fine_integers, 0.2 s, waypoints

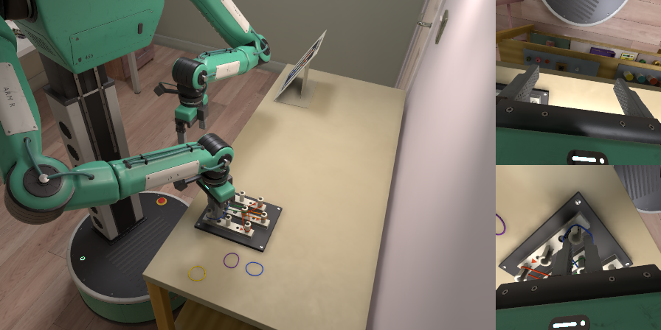R 475 -7 840, 1 0 -100, -98 21 -1, 17. L 276 110 920, 0 -1 -100, -30 95 -1, 110. Base. Camera 941 -488 1632, -44 58 -68, 77 64 5
47513,-671,84004,-19750,24343,-23,1691,27555,10959,92029,4831,-31003,164,11000,0,0,0

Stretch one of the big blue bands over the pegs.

47577,-349,83992,-19757,24351,-19,891,27549,10926,92036,4831,-31006,146,11000,7,-2,3
